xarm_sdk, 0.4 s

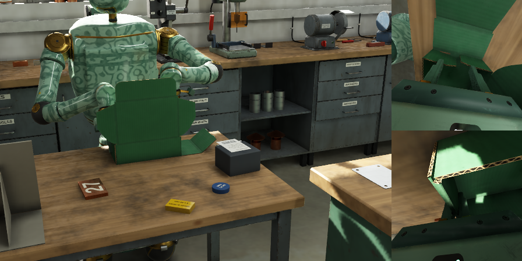R 541 -113 37, 44 0 -90, 3 100 1, 9. L 529 122 83, 0 1 -100, 100 -3 0, 60. Base. Camera 2154 -378 644, -89 32 -32, 35 94 -2
right.set_servo_cartesian([540.6, -112.9, 36.8, 179.4, 26.1, 178.1])
right.set_gripper_position(71)
left.set_servo_cartesian([528.9, 121.7, 82.6, 179.7, -0.6, 88.2])
left.set_gripper_position(462)
base.move(0.0, 0.0, 0.0)

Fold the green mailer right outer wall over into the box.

right.set_servo_cartesian([542.2, -114.7, 14.7, 182.3, 25.9, 178.2])
right.set_gripper_position(56)
left.set_servo_cartesian([528.6, 122.2, 72.3, 179.8, -0.7, 88.1])
left.set_gripper_position(469)
